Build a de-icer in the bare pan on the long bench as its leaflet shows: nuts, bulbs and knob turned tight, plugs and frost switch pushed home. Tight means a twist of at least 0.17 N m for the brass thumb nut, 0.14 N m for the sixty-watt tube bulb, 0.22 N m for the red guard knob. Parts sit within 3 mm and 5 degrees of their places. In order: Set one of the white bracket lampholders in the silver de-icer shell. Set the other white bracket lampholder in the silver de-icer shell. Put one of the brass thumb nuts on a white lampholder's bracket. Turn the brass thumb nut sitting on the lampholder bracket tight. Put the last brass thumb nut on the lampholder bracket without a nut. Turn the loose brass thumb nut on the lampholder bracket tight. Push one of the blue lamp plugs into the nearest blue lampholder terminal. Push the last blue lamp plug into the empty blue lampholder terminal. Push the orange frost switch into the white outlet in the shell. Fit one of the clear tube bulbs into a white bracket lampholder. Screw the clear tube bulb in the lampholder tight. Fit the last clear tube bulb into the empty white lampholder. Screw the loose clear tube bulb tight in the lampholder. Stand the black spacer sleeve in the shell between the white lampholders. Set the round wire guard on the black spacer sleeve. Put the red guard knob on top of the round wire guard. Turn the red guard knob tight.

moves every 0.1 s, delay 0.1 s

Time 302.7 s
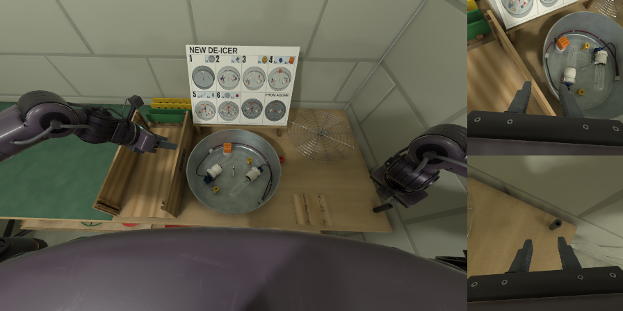C560 R628637297547588506541485410040e636546240 L450621335545582535577484438043e374554250

R509504494503508496500e500501506 L485497497502499501500
R509504495503508495500e500501509 L485496498502498500500
R508504494504509495500e499496512 L485496498
R509505494504509496500 L484496498502499501500
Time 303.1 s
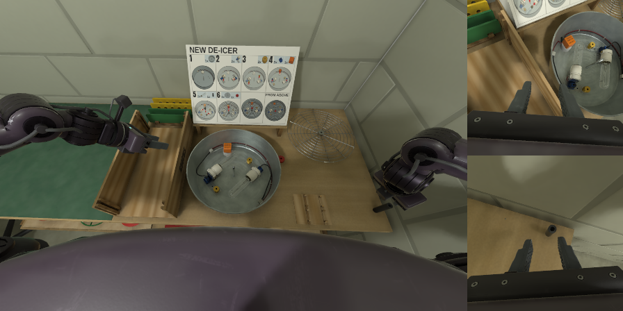C560 R632639295553585504528487405040e636545244 L443620334544581538578486440043e374548245

R511510495505511494500e493478533 L473495497504498502500
R512516493507514492500e487475550 L461492495505496502500
R508519495508513492500e483483554 L453490495505495502500
R503520497506510494500e481493550 L450489496506496502500
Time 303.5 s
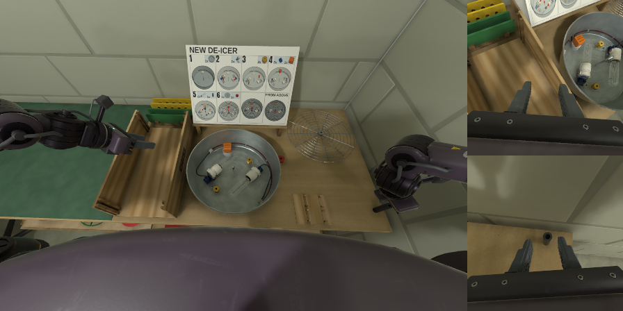C560 R637645293562578501508494401040e631537262 L430617333540580545581492442043e375534234

R500517498504506497500e484499537 L454490496506496502500
R499510498503503498500e488501524 L461491496505496502500
R500505498e493501513 L472493496504498501500
R501502498500501500500 L482496496502499500500
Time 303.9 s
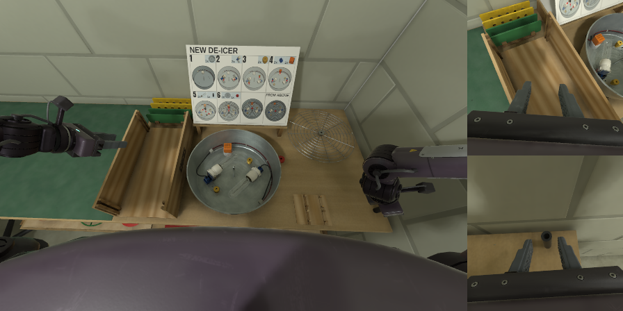C560 R637652293566575500500500400040e626537273 L411613332534577553585499447043e380525225

L490498498501499501500
hold
hold
L501499499
